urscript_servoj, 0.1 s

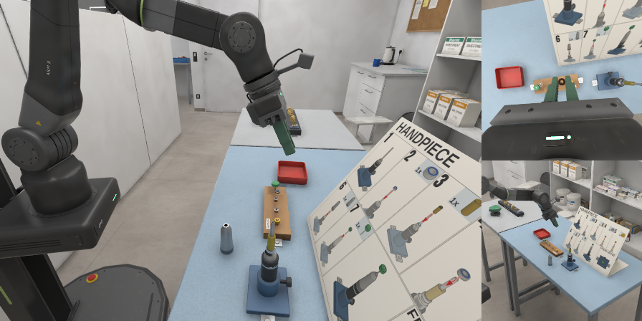R joints 13 33 72 -3 49 6, 654 -216 1050, 41 -13 -90, -31 -95 0, 14. Torso joints 425. Camera 486 -666 1254, 13 88 -45, 99 -15 0
servoj([0.2329, 0.5821, 1.2566, -0.0468, 0.8546, 0.1028])
rq_move(224)
set_torso([0.425])

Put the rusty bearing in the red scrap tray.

servoj([0.1610, 0.6051, 1.2499, -0.0253, 0.8329, 0.0704])
rq_move(255)
